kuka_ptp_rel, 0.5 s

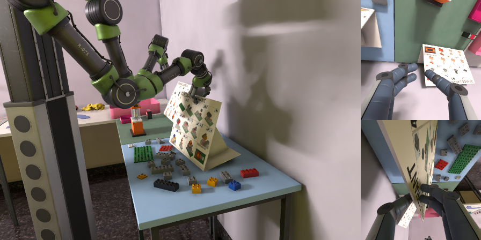R joints -47 29 83 13 -65 -154, 456 315 272, -26 43 -86, -85 -52 0, 0, tips 0 -11 145, 12 7 146, -12 2 143. L joints 60 7 133 -38 -94 -129, 243 649 363, 15 36 -92, -56 80 23, 15, tips 0 17 145, 12 -15 146, -12 -15 146. Torso joints 741. Base. Camera 569 -863 492, -16 95 -26, 99 15 -6

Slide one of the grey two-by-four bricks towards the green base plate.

R: PTP_REL {A1 0.21, A2 2.96, A3 -6.87, A4 -2.09, A5 4.18, A6 1.86}
L: PTP_REL {A1 0.01, A2 -0.04, A3 0.12, A4 0.01, A5 -0.04, A6 -0.04}
